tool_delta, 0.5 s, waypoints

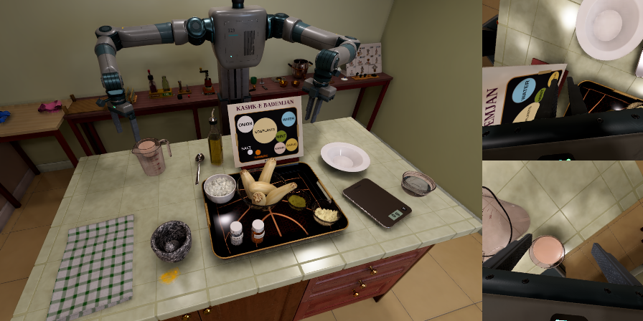R -556 636 953, -4 100 -6, -84 0 55, 127. L 308 545 933, -5 100 6, 67 8 -74, 20. Base. Camera 777, -1 65 76, 100 1 0

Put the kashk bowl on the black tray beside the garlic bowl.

R447464515501492482501 L499501501 B500500500
